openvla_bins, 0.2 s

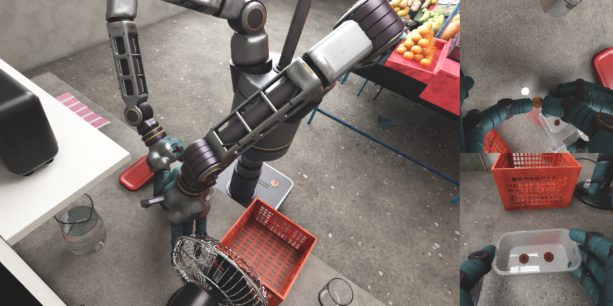R -135 153 1070, 53 84 15, -64 50 -59, 153, tips 0 -94 231, 37 77 235, 0 88 234, -37 81 234. L -179 203 924, -34 54 77, -39 -83 40, 15, tips 0 25 208, 37 -132 228, 0 -19 210, -37 -132 229. Camera 969, 15 -66 -74

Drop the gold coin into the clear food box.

128 128 128 128 128 128 175 128 128 128 128 128 128 128 128 128 128 128 128 142 111 140 126 135 144 0 128 128 128 128 128 128 128 128 128 128 128 128
